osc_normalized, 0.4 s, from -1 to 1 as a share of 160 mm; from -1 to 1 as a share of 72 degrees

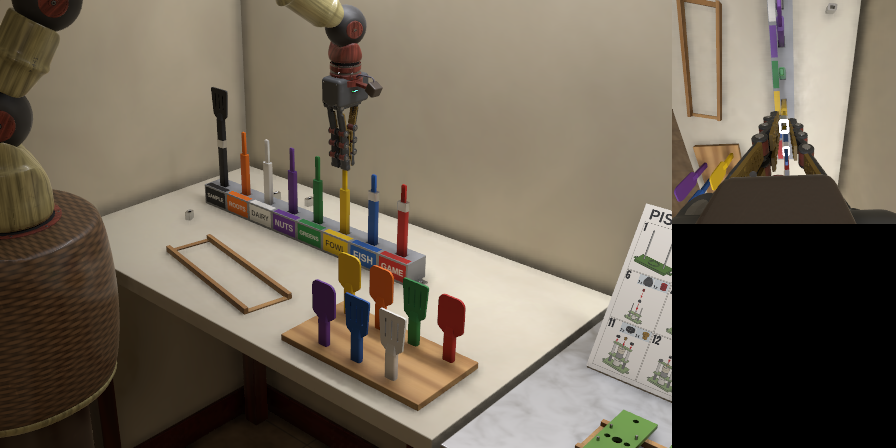R 668 -246 222, 0 0 -100, 100 -1 0, 14. Base. Camera -670 -1440 889, 67 61 -42, 67 -74 0

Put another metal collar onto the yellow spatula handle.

[0.002, -0.001, -0.261, 0.000, 0.000, 0.000, 0.99, 0.000, 0.000, 0.000]
